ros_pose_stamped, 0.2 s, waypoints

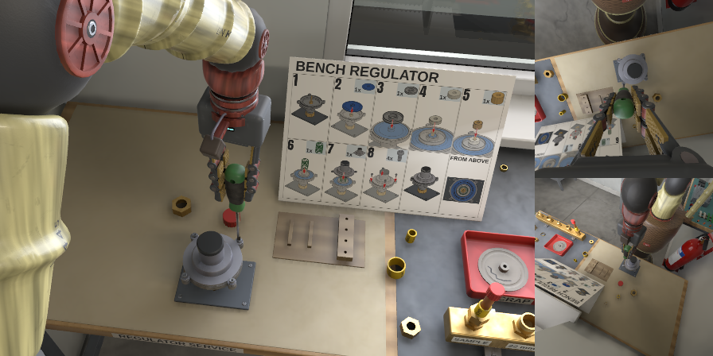R 482 -98 256, -5 2 -100, 21 98 1, 30. Camera -37 -179 950, 61 4 -79, 7 -100 1
pose: {position: {x: 0.4824, y: -0.0978, z: 0.2564}, orientation: {x: -0.104, y: -0.994, z: -0.008, w: 0.028}}
gripper: {position: 0.0304}

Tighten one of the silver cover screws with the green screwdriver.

pose: {position: {x: 0.4821, y: -0.0980, z: 0.2549}, orientation: {x: -0.362, y: -0.932, z: -0.014, w: 0.023}}
gripper: {position: 0.0213}
